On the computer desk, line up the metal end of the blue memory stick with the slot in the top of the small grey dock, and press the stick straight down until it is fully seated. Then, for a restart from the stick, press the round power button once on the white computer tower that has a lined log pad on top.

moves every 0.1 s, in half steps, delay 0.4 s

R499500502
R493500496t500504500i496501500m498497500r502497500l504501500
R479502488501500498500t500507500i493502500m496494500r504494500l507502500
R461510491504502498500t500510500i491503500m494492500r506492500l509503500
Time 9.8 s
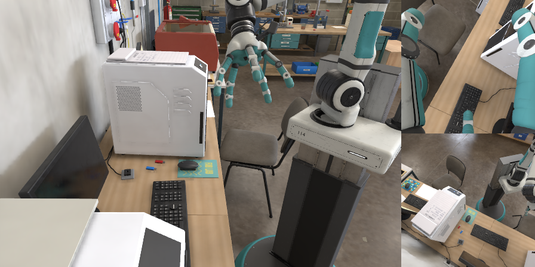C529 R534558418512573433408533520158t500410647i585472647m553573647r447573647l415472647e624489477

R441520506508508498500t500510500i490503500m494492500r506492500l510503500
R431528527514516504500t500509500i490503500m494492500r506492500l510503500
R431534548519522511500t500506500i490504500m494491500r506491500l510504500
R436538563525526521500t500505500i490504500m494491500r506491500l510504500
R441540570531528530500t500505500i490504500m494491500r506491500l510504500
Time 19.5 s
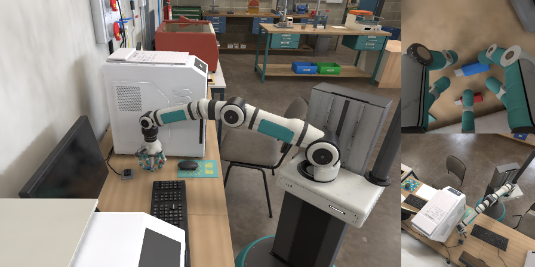C529 R446706540500600500487500599053t500465647i533489647m520528647r480528647l467489647e538614506

Rt500504501i497501501m498497501r502497501l503501501
Rt500506500i495501500m497496500r503496500l504501500
Ri495501500m497496500l504501500
Rt500506500i499500500m500499500r503496500l505501500
Rt500506500r503496500l501500500
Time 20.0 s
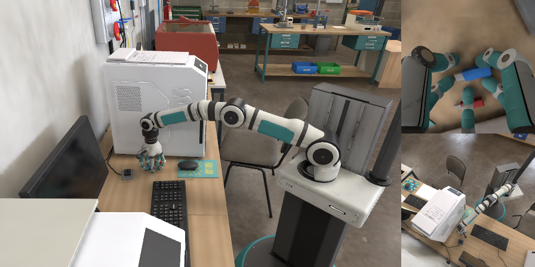C529 R446707540499600500487500599044t500469647i528491647m517524647r483524646l473491646e538615506

Rt500506500r503496500
Rt500506500r503496500
Rt500506500r503496500
Rt500506500r503496500
Rt500506500r503496500
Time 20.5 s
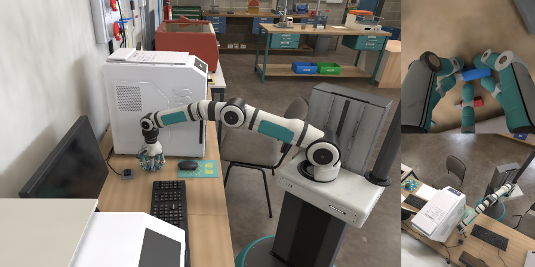C529 R446707540499600500487500599032t500477647i526491647m516522647r487518647l475492647e538615506

Rt500501499r503496500
Rt500503499i497502499m498497499r501498499l503501499
Rt500506497i492503497m495493497r504494496l507502497
R503508499t500510495i488505495m492490495r506491494l512504495
Rt500510495i488504495m493490495r507489493l512504495
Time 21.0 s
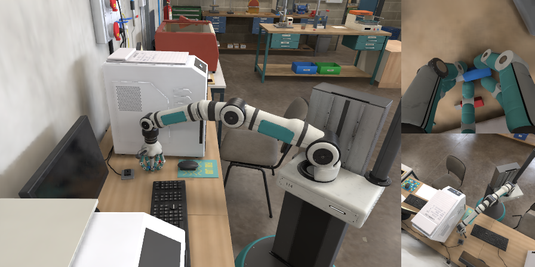C529 R446707540499600499487500599024t500484648i526491647m516523647r490514647l475492647e538615506

R502506501503498499500t500509495i491504495m496491495l510503495
R503502499503488499500i495505497m499492497r505489494l509502496
R503500499500476500500i497506498r505488493
R502496497500456500500
R501494494500438500500i497507498m500492498r504487493l507502497
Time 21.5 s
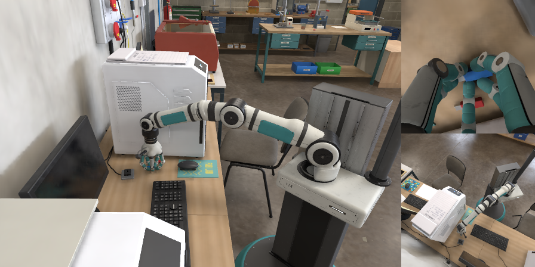C529 R446708540499600499487501599019t500486647i519491645m511519645r492514646l478493646e538615506

R501494491500424500500
R501494494500414500500t500509495m501491497r504486492l504501498
R501496494499410502500
R500496493499410502500i498508498r503485492
R501498491500410500500
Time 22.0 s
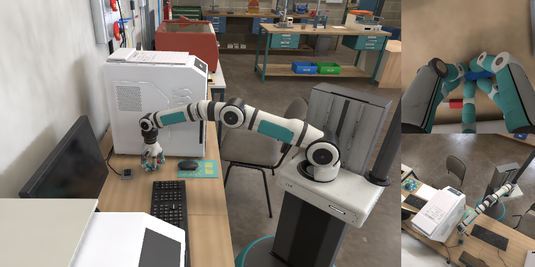C529 R446707539500600500450500587019t500486646i519491645m511519645r492514646l481494644e537615506

R501498491500408500500
R500498493500408500500
R500496493500410500500i498509498m502491497l503502499
R501498491500410500500
R501498491500410500500t499509495m503490497r503485492
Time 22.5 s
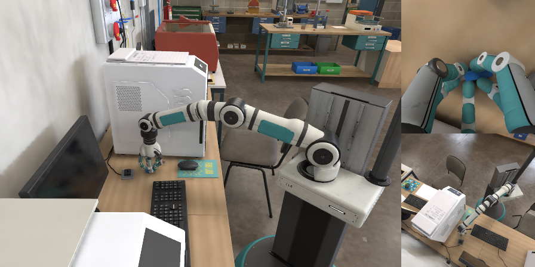C529 R445707537500600500402500520019t500486646i519491645m511519645r491513646l481493644e537614505

R501498491500410500500
R501496491500408500500
R501496491500408500500
R501498491499412502500
R500502493499420502500
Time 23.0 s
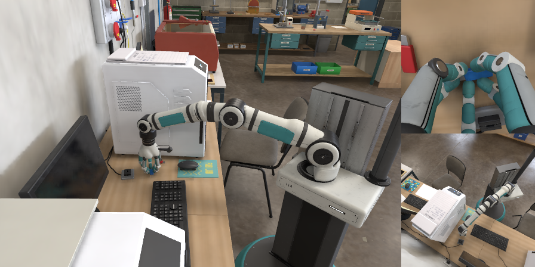C529 R445707535500600500420500440019t500486646i519491645m511519645r491513646l481494644e537614504

R500504496500430500500t499510495i498510498m503489497l502503500
R502506497500448500500
R502508497500466500500t499507496i498507498m502492497r504490494l501502499
R502508497500482500500t500503498i499502499m501497499r501496498l500501499
Rt500500499i499500500m500499500r499500500l499500500
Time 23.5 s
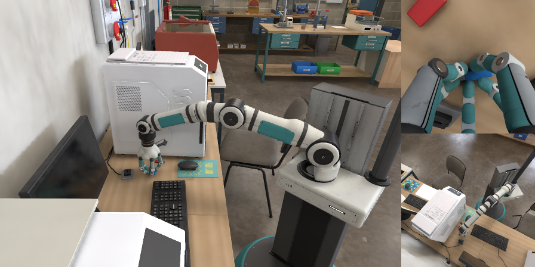C529 R444707533500600500488500401019t500486646i519491645m511519645r491513646l481493644e537614503

Rt500499500i501500500m501500500r499500500
Rm501501500r499500500l499500501
Rt500499500i502501500r499501500l498500501
Rt500497500i504500500m503502500r497502500l496499501
Rt500491500i509499501m507506501r494507500l490497502
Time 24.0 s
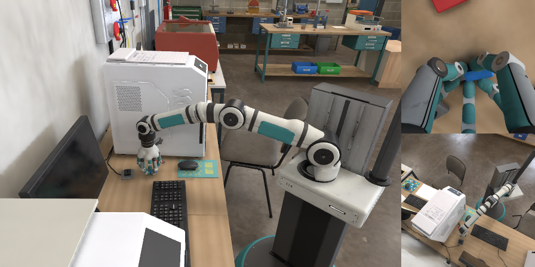C529 R444707533500600500511500401020t500484646i519490645m511520645r491514646l481493644e536615502

Rt500483500i515499501m511510501r490512500l484495502
Rt500479500i513498501r488516500l482495501
R504504500t500481500i511499501m508508501r489514500l487496501
Rt500487500i507499501m506506501r491510500l490497501
Rt500499501i500501501m500499501r499501501l500500501
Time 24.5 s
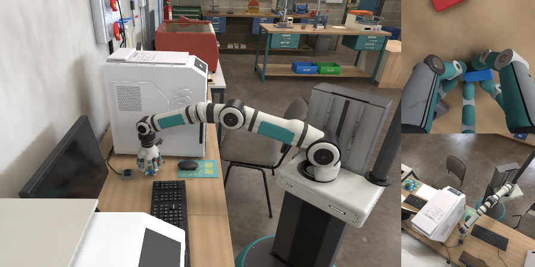C529 R444708532500600500511500401028t500481645i525490645m515523645r489516645l475491645e536615502

Rt500502501i498501501r501499501
Rt500507501l502501501
Rt500504501i496501501m498497501r502498501l503501501
Rt500504500i496501500m498497500r502497500l504501500
Rt500503500m498497500r502497500l504501500
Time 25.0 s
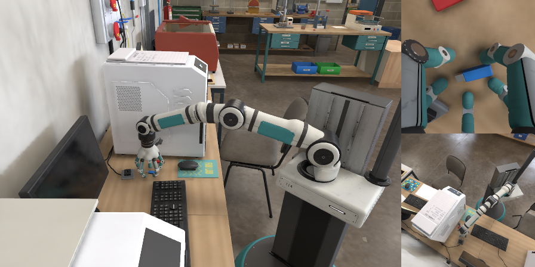C529 R444708532500600500511500401061t500461646i535489646m522530646r477531646l463488646e536615502

Rr502497500l505501500
Ri497501499l502501499
Rt500505498i493502498m496494498r504495498l506502498
Rt500508497i488504496m493491496r507491496l511504496
Rt500509497i489503496m493490496r507490496l511503497
hold
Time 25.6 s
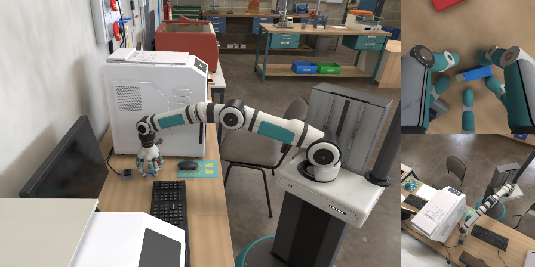C529 R444708532500600500511500401050t500468647i532490646m520527646r480527646l466489646e536615502

Rt500501500i497502499m499497499r501499500l502501500
Rt500492503i508499503m505506503r494508504l495499503
Rt500491503i510499503m506507503l494499503
Ri511499503m507507503l493498503
Rt500495502i509499503m506506503l494498503
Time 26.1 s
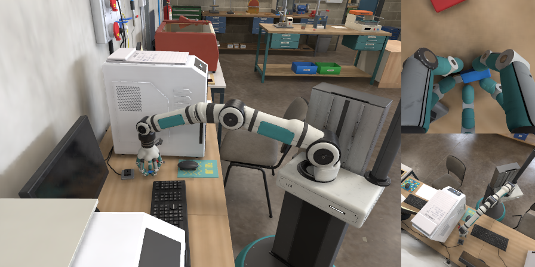C529 R444708533500600500511500401031t500476643i523491644m514521644r487518643l474491644e536615502

Rt500496501i507498502r498503501l494498502
Rt500497501m504504502
hold
Ri503499501r501500500
R504506500503502502500t500501500r500499500
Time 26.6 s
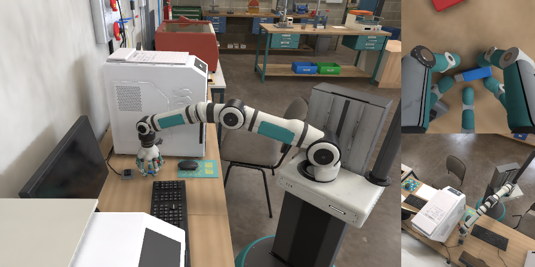C529 R444708533500600500511500401046t500469646i531491646m519526646r482525646l471491646e536615502

R504502498508502507500i502499501m502503501
R504498498514502515500i501499501l498499501
R505492499519502523500l502501499
R506488497522502531500i498500499m500502501l503501499
R506488497520502537500t500501500i497501499
R509488496516500541500i497501499m499500501r500501500
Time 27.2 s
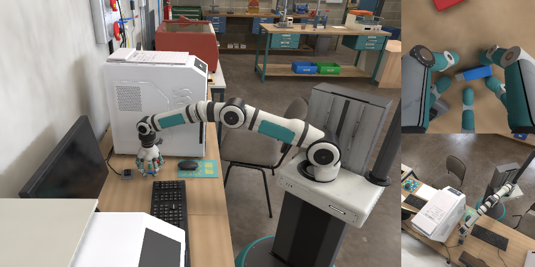C529 R444707532498600503511503401050t500467647i534490647m520527647r481526647l467489648e537612502

R511490497512496544500m498500501l501500500
R510492499506494542500
R510496499501494542500i499500500m499499500
R507498500497496533500
R506498501496498523500m500499499
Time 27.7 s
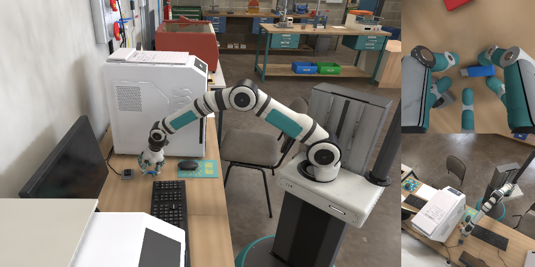C529 R444704532470593520506523403050t500468647i532490647m521528647r481525647l469490647e545590497

R502496504497498517500m500499499
R504498500496498516500
R505498499496496516500
R504498500496496514500
R504500500496498511500
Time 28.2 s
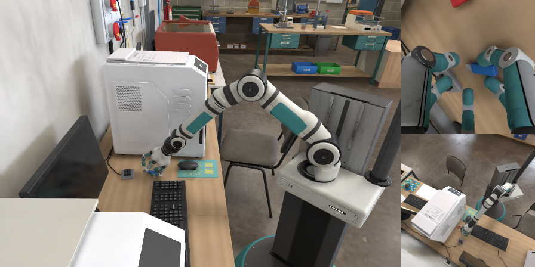C529 R445703532441578520502526403049t500468647i531490647m519527647r481526647l469490647e550582498

R504508500496498507500
R507514500t500502500i498501500m499499500r501499500l502501500
R507514500t500506500i496502500m498496500r503496500l506502500
Rt500509500i494504501m498494501r505493500l509503500
Rt500506500i493505501m497492501r506491500l510503500
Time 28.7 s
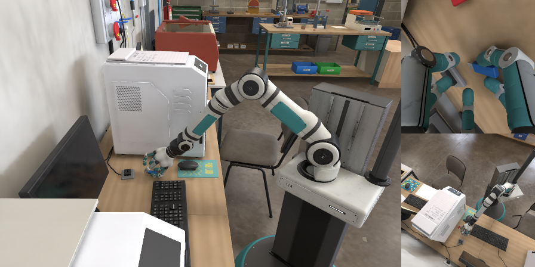C529 R445703532431571516501523403048t500468647i531490647m519526647r481526647l469490647e551582500

Rt500506500i498503501m501497501r503496500l506502500
Rt500505500i504501501m504501501r503496500l505502500
Rt500503499i499503499m501497499r502498498l503501498
Rt500504497i494504497m498493497r504494496l507502496
Rt500504496i491505496m497491496r505493495l508502495
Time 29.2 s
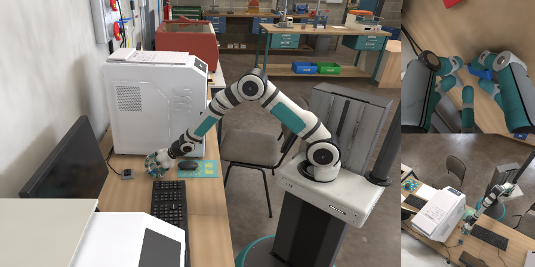C529 R446705532430570515502522402033t500476647i521491646m512520646r485521647l477492647e551583500

Rr504495497
Rt500502499
Ri496506497
hold
hold
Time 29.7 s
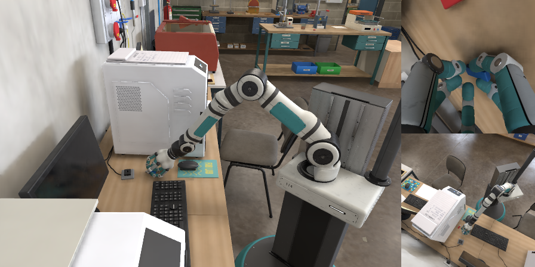C529 R446705532430570515502522402021t500482644i517491645m509518645r490514644l485495644e551583501

hold
R500498500
hold
R500498500
hold
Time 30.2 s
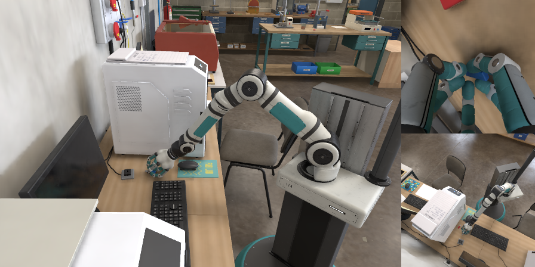C529 R446706532430570515502522402017t500484643i515490644m508518645r492511642l488496642e551583501

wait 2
R503492499
R503486499
R503482499
R501480498
R500474500
